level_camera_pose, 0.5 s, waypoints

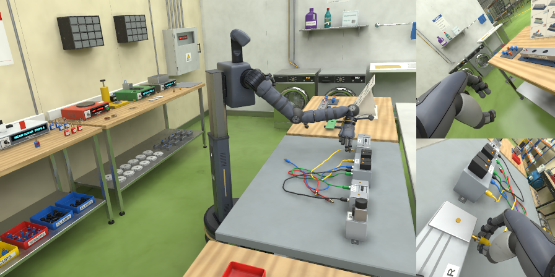R 731 723 1725, -3 100 1, -54 0 -84, 10, tips 15 34 124, 24 58 125, 8 59 126, -10 43 56, -22 42 51. L 478 535 2676, 27 94 23, -64 35 -68, 33, tips 15 -23 124, 23 -71 125, 6 -70 126, -10 -40 66, -21 -39 59. Base. Camera 778, -3 33 94, 100 8 0
R683681681497600501446500416010t500500500i500500500m500500500r500500500l500500500 L619634919527594523436535432033t500500500i500500500m500500500r500500500l500500500 B500500500

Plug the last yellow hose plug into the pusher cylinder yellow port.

R688681680497600502447500415000t507527488i497487494m497484492r501499500l501500501 L619634919527593523436535432033l500500499
